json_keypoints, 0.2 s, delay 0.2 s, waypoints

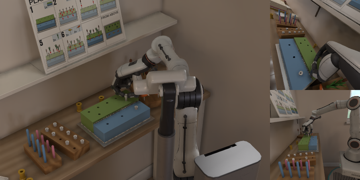R 558 10 97, -4 12 -99, 60 80 8, 0, tips 25 50 154, 26 81 157, 9 63 92, -14 60 83, -31 59 75. Base. Camera -924 670 1292, 74 -35 -58, -43 -90 0
{"arm": {"points": [562.2, -4.4, 216.3, 552.0, 2.1, 96.4, 564.1, 18.1, 98.0], "thumb": [25.1, 50.4, 154.1], "index": [26.2, 81.1, 157.0], "middle": [9.4, 62.6, 92.2], "ring": [-14.1, 60.4, 82.6], "little": [-30.7, 58.6, 74.8]}, "base": [0.0, 0.0, 0.000]}

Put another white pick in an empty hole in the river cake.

{"arm": {"points": [563.7, -3.4, 196.8, 551.9, 1.8, 77.1, 563.9, 17.8, 78.3], "thumb": [25.7, 53.8, 152.9], "index": [26.8, 77.7, 155.4], "middle": [9.4, 63.6, 90.9], "ring": [-14.3, 60.4, 81.9], "little": [-30.1, 58.7, 75.0]}, "base": [-0.1, -0.2, 0.000]}
